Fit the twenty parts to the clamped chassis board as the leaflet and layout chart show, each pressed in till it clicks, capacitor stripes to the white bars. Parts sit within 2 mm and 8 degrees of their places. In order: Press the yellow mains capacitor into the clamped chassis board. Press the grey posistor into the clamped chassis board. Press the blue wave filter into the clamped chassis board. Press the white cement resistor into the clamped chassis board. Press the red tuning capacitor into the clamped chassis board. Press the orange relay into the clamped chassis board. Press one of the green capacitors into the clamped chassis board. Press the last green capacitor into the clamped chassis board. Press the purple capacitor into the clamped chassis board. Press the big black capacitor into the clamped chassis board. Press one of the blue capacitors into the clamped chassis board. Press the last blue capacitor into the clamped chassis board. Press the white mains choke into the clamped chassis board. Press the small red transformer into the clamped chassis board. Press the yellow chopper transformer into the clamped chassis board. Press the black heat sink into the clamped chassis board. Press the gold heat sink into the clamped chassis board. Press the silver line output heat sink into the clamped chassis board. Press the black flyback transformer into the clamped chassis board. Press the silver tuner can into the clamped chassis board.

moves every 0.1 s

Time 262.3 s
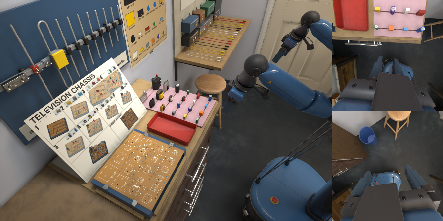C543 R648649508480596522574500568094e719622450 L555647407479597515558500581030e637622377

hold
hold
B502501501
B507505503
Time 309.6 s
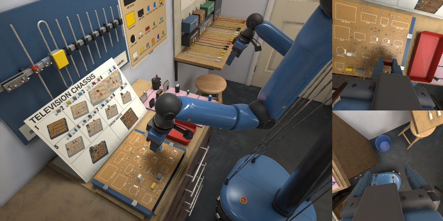C543 R583649507477596519564500577094e661622459 L480652363477597513548499588025e568618369

L482510465
L487514473
L491514481
L494510489
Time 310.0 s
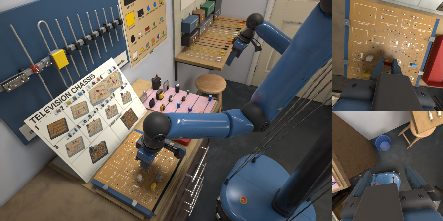C543 R583649507477596519564500577094e661622459 L473657350477597513548499588025e562616365

L497506495
hold
L500500500
hold
hold
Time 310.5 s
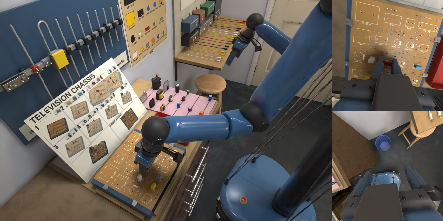C543 R583649507477596519564500577094e661622459 L473659349477597512547500588025e561615364

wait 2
L501501500
L501503500
L500506500
L500509500
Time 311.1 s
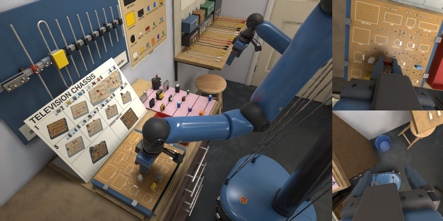C543 R584649507477596519564500577094e661622459 L473660349477596512547500588025e562615364

L500510500
L500512500
hold
hold
